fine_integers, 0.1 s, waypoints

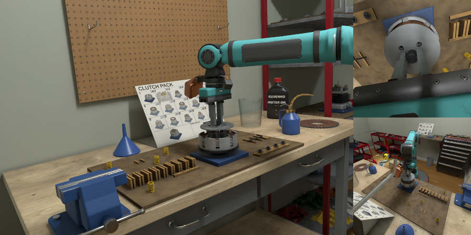R 685 204 143, 0 0 -100, 9 100 0, 21. Camera 3 968 361, 75 -64 -19, -66 -75 -8
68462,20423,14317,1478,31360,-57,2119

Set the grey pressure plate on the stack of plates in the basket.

68260,20449,14281,1476,31354,-70,23
